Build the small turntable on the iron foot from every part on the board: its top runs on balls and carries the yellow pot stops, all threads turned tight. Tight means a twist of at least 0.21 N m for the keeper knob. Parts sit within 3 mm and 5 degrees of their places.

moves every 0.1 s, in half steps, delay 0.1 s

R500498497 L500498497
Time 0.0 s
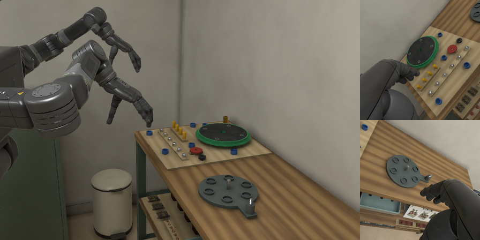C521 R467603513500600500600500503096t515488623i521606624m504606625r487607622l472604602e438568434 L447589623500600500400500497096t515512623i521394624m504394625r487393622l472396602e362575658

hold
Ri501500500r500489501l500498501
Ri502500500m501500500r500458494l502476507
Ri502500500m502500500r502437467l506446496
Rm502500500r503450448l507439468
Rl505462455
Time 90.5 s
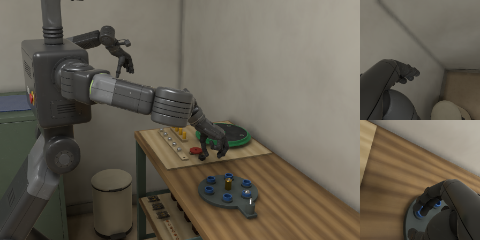C521 R533647555502600500600498496028t515525624i524568625m506568625r490540566l479539560e500579479 L436614709500600500451500413096t515512623i521394624m504394625r487393622l472396602e348586694

R436504593500480500500
R435508594500480500500
R436510593501480498500
R439512590501478498500
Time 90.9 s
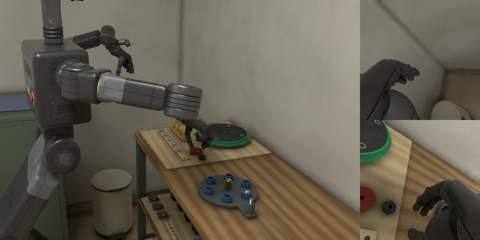C521 R521648574503600500599497511028t515525624i524568625m506568625r490540566l479539560e507581495 L436614710500600500451500413096t515512623i521394624m504394625r487393622l472396602e348586694

R445512582501478498500
R453512570501480498500
R461510553501480498500
R471508538501480498500
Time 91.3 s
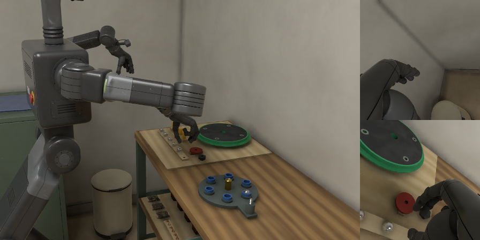C521 R510650591504600501597495525028t515525624i524568625m506568625r490540566l479539560e510584512 L436614710500600500451500413096t515512623i521394624m504394625r487393622l472396602e348587694

R485504518
R496500505500496500500
hold
hold
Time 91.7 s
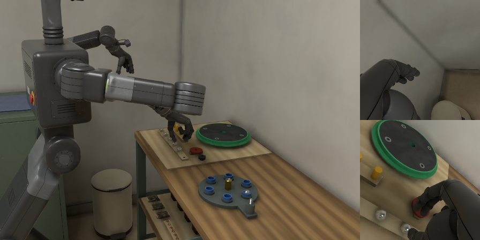C521 R506652597505600502594495534028t515525624i524568625m506568625r490540566l479539560e511585516 L436614710500600500451500413096t515512623i521394624m504394625r487393622l472396602e348587694

hold
hold
hold
R501498496
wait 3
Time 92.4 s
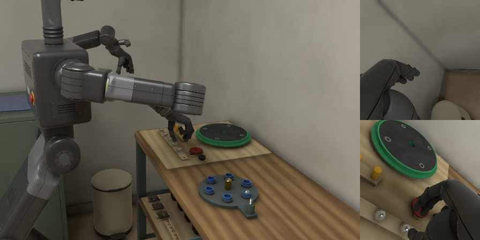C521 R506651597505600502594495534028t515525624i524568625m506568625r490540566l479539560e511585516 L436614710500600500451500413096t515512623i521394624m504394625r487393622l472396602e348587694

R499512492
R497528487
R497542487
R498544493t500502500i500497500m500498500
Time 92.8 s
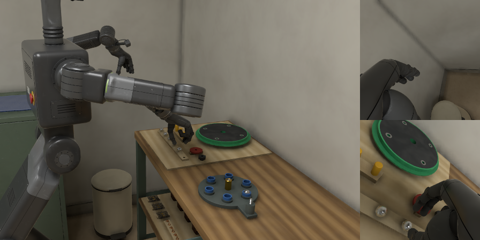C521 R506655595505600502594495534028t515525624i524568625m506568625r490540566l479539560e510587515 L436614710500600500451500413096t515512623i521394624m504394625r487393622l472396602e348587694

R500538497t500504500i500495500m500496500
R498530499i500495500m500496500
R500516497t500504500i500495500m500496500
Rt500503500i500495500m500496500
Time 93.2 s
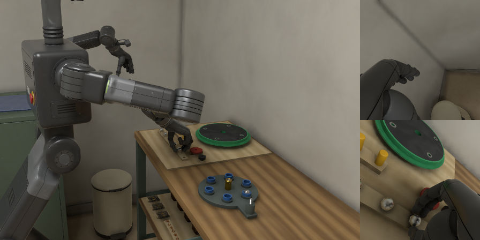C521 R505663595505600502594495534020t515529624i524564625m506564625r490540566l479539560e510591516 L436614710500600500451500413096t515512623i521394624m504394625r487393622l472396602e348586694

Rt500498500m500496500
Rt500502499i499499499m500499499r500500499
Rt501506499i499498499m500498499r500500497l500500498
Rt501507499
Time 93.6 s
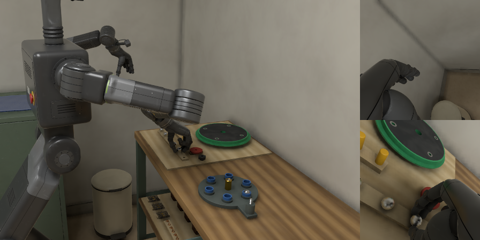C521 R506663595505600502594495534018t515529624i524561625m506563625r490540566l479539559e510591516 L436614710500600500451500413096t515512623i521394624m504394625r487393622l472396602e348587694

Ri500497499m500497499r500500497l501500497
R501490498t500505499i499496499m500495498r500500497
R501472498i499495499r500500497l501500498e504478501
R504448493t500502499i499496499m500498499r500500497l500500498
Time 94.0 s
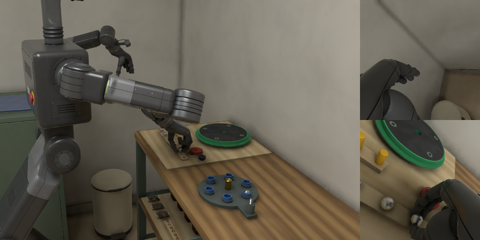C521 R506662595505600502594495534014t515532624i524561625m507561624r491540562l479539556e510591516 L436614710500600500451500413096t515512623i521394624m504394625r487393622l472396602e348587694

R508430484r499501498
R523430462500504500500t501503499l500501499
R541446435500512500500i500497499r499502500
R554466413500520503500t501503500i500498500
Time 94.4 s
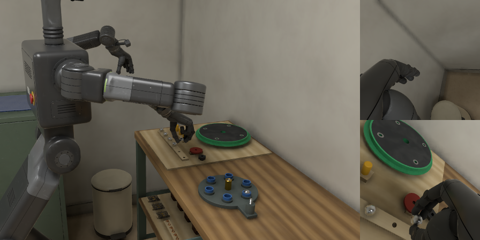C521 R509649590505600502595495532015t514531624i523560625m507561624r490540560l479540554e510583511 L436614710500600500451500413096t515512623i521394624m504394625r487393622l472396602e348587694

R558484402500522503500
R556494401500522503500
R553498398499522502500i499496499
R549500397499524502500
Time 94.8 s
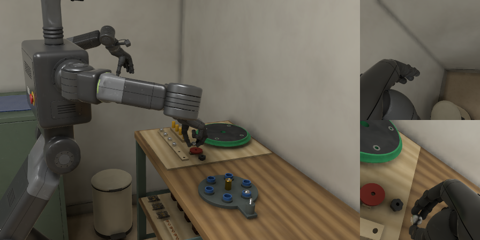C521 R520646571503600501598496517015t515531624i524561626m507561624r490541560l479540554e506580492 L436614709500600500451500413096t515512623i521394624m504394625r487393622l472396602e348587694

R546502395500524500500
R545504392500522500500
R545504392499522502500
R542504392499522502500
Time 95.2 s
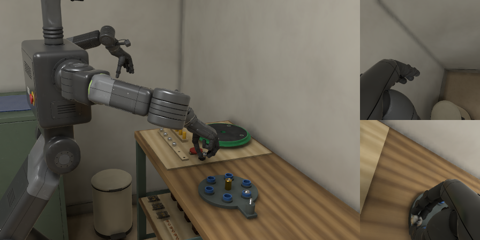C521 R529647550503600500600497502015t515531624i523560626m507561624r490541560l479540554e497579474 L436614710500600500451500413096t515512623i521394624m504394625r487393622l472396602e348587694

R541504394499524502500
R540504393500524500500
R540506395500522500500
R535506402502522501500
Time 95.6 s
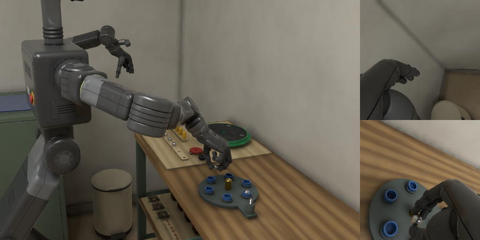C521 R537648528502600500599498485015t515531624i523560626m507561624r490541560l479540554e486579461 L436614709500600500451500413096t515512623i521394624m504394625r487393622l472396602e348587694

R530506413500522503500
R526504428499522502500
R522502445499522502500
R512500466499518502500
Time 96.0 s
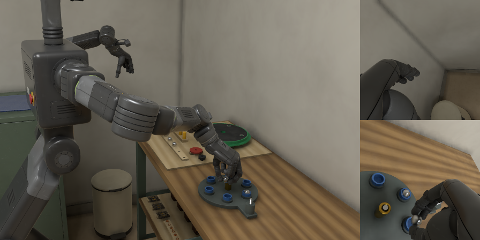C521 R543649511501600500596499470015t515531624i523560626m507561624r490541560l479540554e478578454 L436614709500600500451500413096t515512623i521394624m504394625r487393622l472396602e348587694

R506500484
hold
hold
hold
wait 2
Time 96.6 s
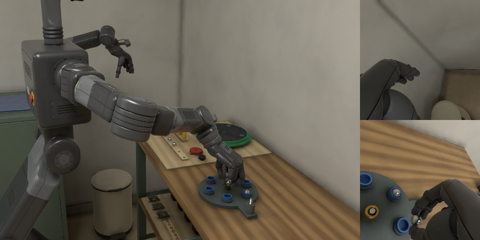C521 R544650508500600499594500465015t515531624i523560626m507561624r490541560l479540554e478578454 L436614709500600500451500413096t515512623i521394624m504394625r487393622l472396602e348587694

R502498504
hold
R500498503
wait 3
R500512500
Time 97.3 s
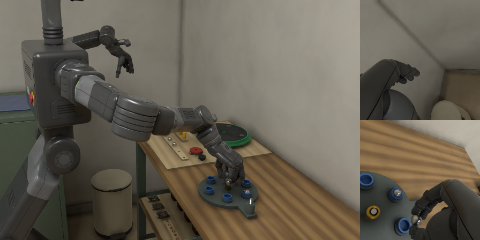C521 R544650508500600499594500465015t515531624i523560626m507561624r490541560l479540554e478578454 L436614709500600500451500413096t515512623i521394624m504394625r487393622l472396602e348587694

R500526497
R500536497
R500534497
R500528500
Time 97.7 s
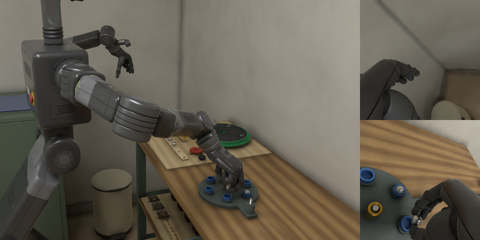C521 R544655508500600499594500465015t515531624i523560626m507561624r490541560l479540554e479579455 L436614709500600500451500413096t515512623i521394624m504394625r487393622l472396602e348587694

R499520502i500498499m500499500
R499510502t500501500i500499500
R500504500t500499500i500501500m500501500
Rt500499500i500501500m500502500
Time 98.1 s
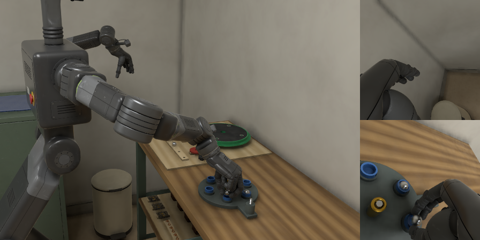C521 R543659508500600499594500465015t514530624i524561626m507560624r490541560l479540554e480580456 L436614709500600500451500413096t515512623i521394624m504394625r487393622l472396602e348587694

Rt500498500i500502500m500503500
Rt500497500i500503500m500503500
Rt500498500i500504500r500500502l500500502
Rm500502501r500499504l500500503
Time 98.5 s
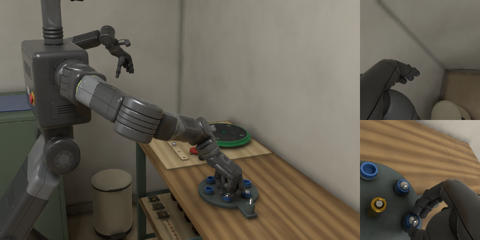C521 R544659508500600499594500465021t514528624i524563626m507564624r490541560l479540554e480580456 L436614709500600500451500413096t515512623i521394624m504394625r487393622l472396602e348587694

R500490500r500499505
R500472500r500499503l500500502
R497452510t501500500m500501500r500500502
R490440531
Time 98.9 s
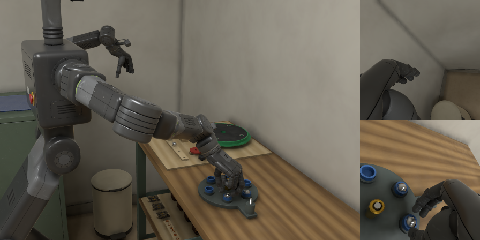C521 R544655508500600500594500465023t514527624i524566626m507565625r490540565l478540558e479579455 L436614709500600500451500413096t515512623i521394624m504394625r487393622l472396602e348587694

R480448559500496500500t501498500i500503500m500503500r500500501l500499501e521488515
R471468585500488500500t500498500e538488529
R467486603501482498500
R463496610501480498500l501500501
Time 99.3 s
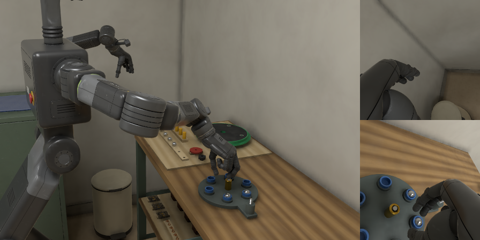C521 R539647521500600500595499469027t515526624i524568626m507568625r490540566l478539559e482577458 L436614709500600500451500413096t515512623i521394624m504394625r487393622l472396602e348586694

R462496611500478500500
R462498609500478500500
R459500609500478500500
R457502605501480498500
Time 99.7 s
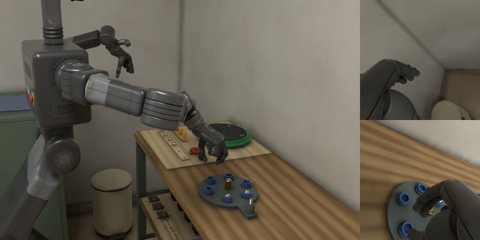C521 R532646543501600500599499484028t515525624i524569626m507568625r490540566l479539560e493578469 L436614709500600500451500413096t515512623i521394624m504394625r487393622l472396602e348587694

R454502605501480498500
R454504602500480497500e545506589
R453504604500478497500e541504594
R453506604501478498500e535504599
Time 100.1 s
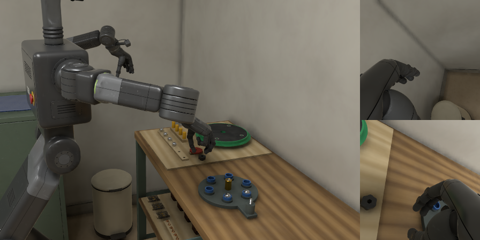C521 R523647564503600500600497498028t515525624i524569626m507568625r490540566l479539560e504579486 L436614709500600500451500413096t515512623i521394624m504394625r487393622l472396602e348587694

R451508603500478500500e528512598
R450508601500480500500e522514599
R448508600501480498500
R447510599501478498500
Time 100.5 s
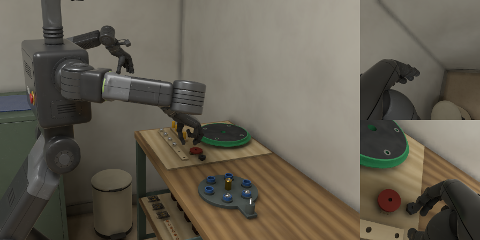C521 R513649585503600500599497513028t515525624i524569626m507568625r490540566l479539560e510581506 L436614710500600500451500413096t515512623i521394624m504394625r487393622l472396602e348586694

R450508591501478498500
R455506582501478498500
R464506566501480498500
R472504550501480498500
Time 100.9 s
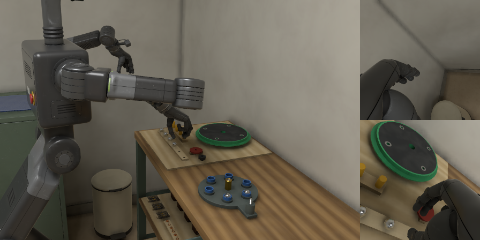C521 R504651604505600501596495528028t515525624i524569626m507568625r490540566l479539560e511584525 L436614710500600500451500413096t515512623i521394624m504394625r487393622l472396602e348587694

R483502530501484498500
R493500512
hold
hold
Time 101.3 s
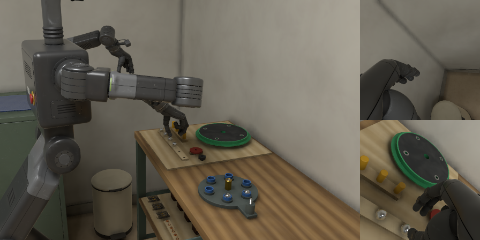C521 R501652610505600502593494536028t515525624i524569626m507568625r490540566l479539560e510585531 L436614710500600500451500413096t515512623i521394624m504394625r487393622l472396602e348587694

R500498497
hold
R498498496
R499498494500498500500
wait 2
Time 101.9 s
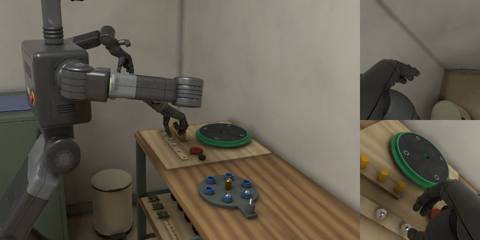C521 R501652609505600502593494536028t515525624i524569626m507568625r490540566l479539560e510585531 L436614710500600500451500413096t515512623i521394624m504394625r487393622l472396602e348587694

R500498497
hold
R500500497
R499512494
R498528490
R498540490
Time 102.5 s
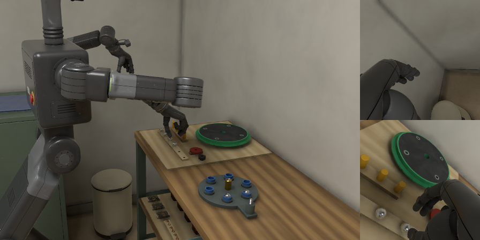C521 R501652609505600502593494537028t515525624i524569626m507568625r490540566l479539560e510585530 L436614710500600500451500413096t515512623i521394624m504394625r487393622l472396602e348587694

R499542494t500503500i500496500m500497500
R500538497t500505500i500494500m500495500
R500528497t500505500i500494500
R500514497t500505500i500494500m500495500
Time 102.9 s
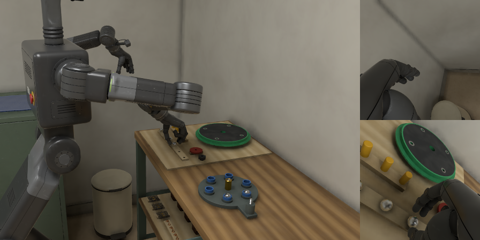C521 R500661608505600502593495537023t515528624i524565626m507566625r490540566l479539560e509590531 L436614710500600500451500413096t515512623i521394624m504394625r487393622l472396602e348587694

R500504497t500504500m500495500
Rt500501499i500498499m500499499
Rt501506498i499497498m499498498r500500498l500500499
Rt501507498m499497498r500500497l500500497
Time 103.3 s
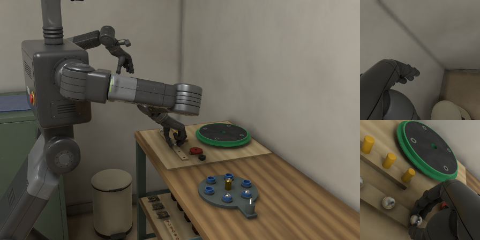C521 R500662608505600502593494537017t515530625i524561626m507563626r490540566l479539560e509591531 L436614710500600500451500413096t515512623i521394624m504394625r487393622l472396602e348587694

Ri499497499
Rr500500497l501500497
R500488497m500496499r500500497
R500470497i500496499l501501498
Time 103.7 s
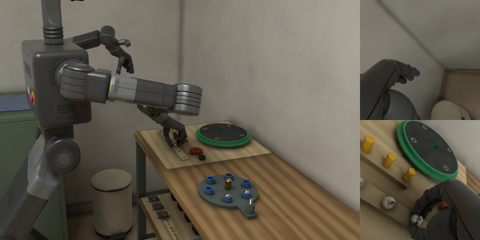C521 R500663608505600502593494537015t515532624i524561625m506563625r490540563l479540556e509591531 L436614710500600500451500413096t515512623i521394624m504394625r487393622l472396602e348587694

R505446494t500502499i500496499m500499499r500501497l500500498
R513430485m500501500r500501498l500501498
R529430462500504500500r500501499
R551446436500510503500t501503500i499497500
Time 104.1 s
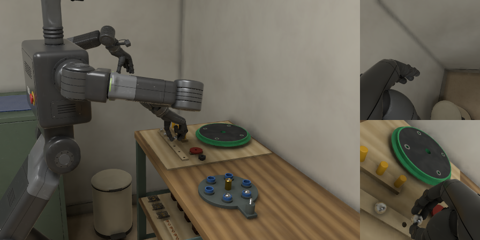C521 R501654607505600502593494537014t515532624i524561625m506561624r490541560l479540554e510586528 L436614710500600500451500413096t515512623i521394624m504394625r487393622l472396602e348587694

R566468417500516503500l500500501
R575484409500518503500m500499500r500500501
R575494406499518502500t501504499
R574500408499518502500
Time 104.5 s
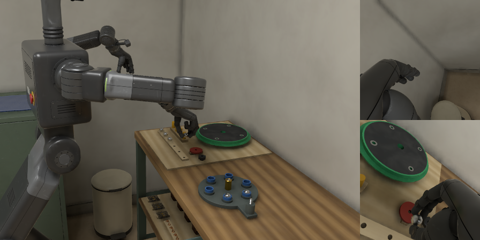C521 R513646592504600502596496528015t515531624i524561626m506561624r490541560l478541554e511580511 L436614710500600500451500413096t515512623i521394624m504394625r487393622l472396602e348587694

R572502409500518500500
R575502409500518500500
R577504408500518500500
R577504408499516502500t501505499i499495499m500498500e472488430
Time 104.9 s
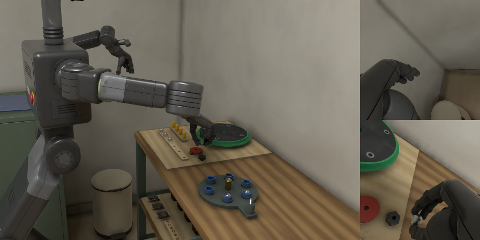C521 R528647574503600501599497516014t515532624i524561626m506561625r490541560l478541554e506579493 L436614710500600500451500413096t515512623i521394624m504394625r487393622l472396602e348587694

R577504408499516502500
R575502409500518500500
R574506408500518500500r500501499
R572506409500518503500
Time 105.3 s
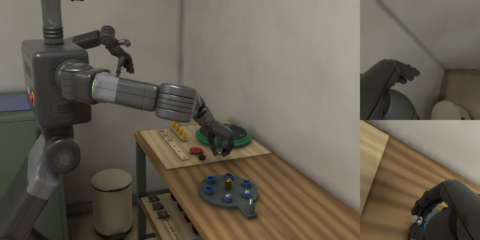C521 R543648556502600500600498504014t515532624i524561626m506560625r490541560l478541554e501577480 L436614710500600500451500413096t515512623i521394624m504394625r487393622l472396602e348587694

R569504417500518503500
R563502425500518500500
R551502438500516500500i500496498l501500499
R540502452499516502500t502506499
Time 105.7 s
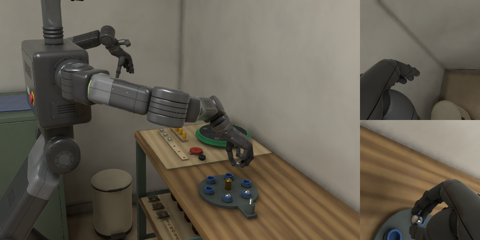C521 R557649538501600500600499491014t515532624i524560626m506560625r490542560l478541554e496578473 L436614709500600500451500413096t515512623i521394624m504394625r487393622l472396602e348587694

R526500469499514502500
hold
Rt501504499
hold
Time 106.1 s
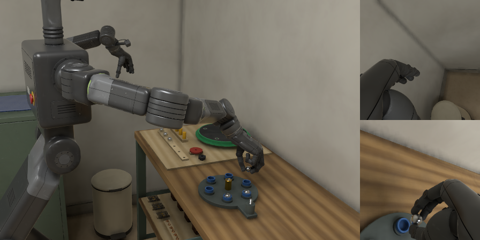C521 R563650531500600500598500482013t515532624i524561626m506560625r490542559l479541554e496578473 L436614709500600500451500413096t515512623i521394624m504394625r487393622l472396602e348587694

hold
Rt501505499l500500501
hold
R500500500
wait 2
R499498502
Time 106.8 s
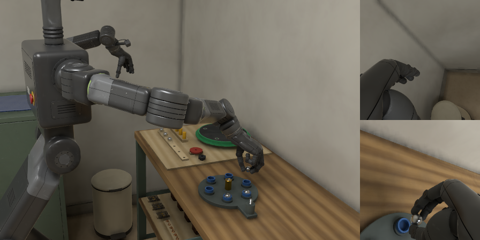C521 R563650532500600500598500482014t515532625i524561625m506560625r490542559l479541554e496578473 L436614709500600500451500413096t515512623i521394624m504394625r487393622l472396602e348587694

hold
hold
R498510499
R498524499
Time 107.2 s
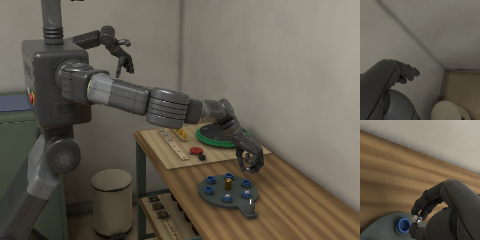C521 R563650532500600500598500482014t515532625i524561625m506560625r490542559l479541554e496578473 L436614709500600500451500413096t515512623i521394624m504394625r487393622l472396602e348587694

R500534497
R498534499e503506505
R498528499e503504505
R500518500t501504499i499497499e503502505
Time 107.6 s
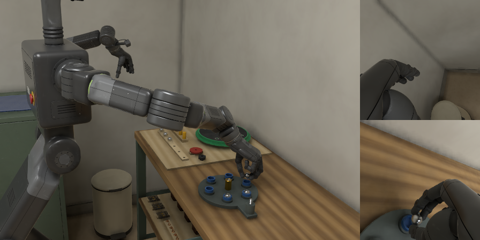C521 R563656531500600500598500483014t515532625i524561625m506560625r490542559l479541554e497580474 L436614709500600500451500413096t515512623i521394624m504394625r487393622l472396602e348587694

R498510499t500501500i500499500
R498504499t500499500i500501500m500501500
Rt500499500i500501500m500502500
Rt500498500i500502500m500503500
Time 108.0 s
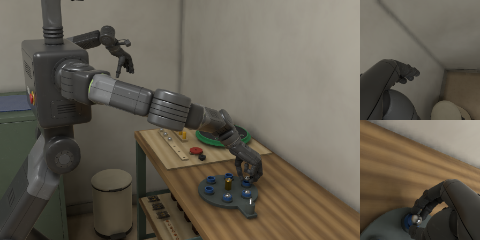C521 R563659531500600500598500482016t515530625i524562626m506561625r490542559l479541554e497580475 L436614709500600500451500413096t515512623i521394624m504394625r487393622l472396602e348586694

R500498500t500497500i500503500m500503500
Ri500504500m500503500r500500501l500500501
Rm500503500r500500502l500500502
R500496500
